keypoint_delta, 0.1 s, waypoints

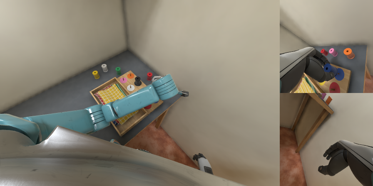R 296 704 -9, 3 100 9, 28 -10 96, 34, tips 15 22 125, 21 71 125, 4 71 126. L 89 492 313, 0 100 0, 8 0 -100, 27, tips 16 -24 125, 21 -66 125, 4 -66 126. Base. Camera 1366, 0 85 53, 100 0 0

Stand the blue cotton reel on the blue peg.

R500500500501500504499500496t500500500i500500500m500500500 L500503499499500517501500487t499489497i500506499m500506498 B500500500
